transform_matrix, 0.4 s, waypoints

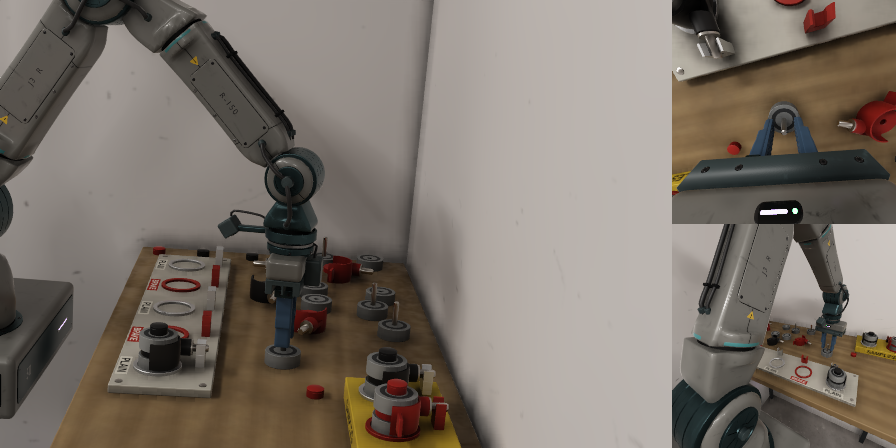R 524 -66 44, 1 0 -100, 11 99 0, 28. Camera 534 -1403 543, 4 97 -24, 100 -2 8
matrix: -0.994 0.111 0.008 0.524 0.111 0.994 -0.001 -0.066 -0.008 0.000 -1.000 0.044; gripper: 0.028

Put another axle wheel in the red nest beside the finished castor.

matrix: -0.994 0.111 0.010 0.524 0.111 0.994 -0.001 -0.065 -0.010 0.000 -1.000 0.044; gripper: 0.000
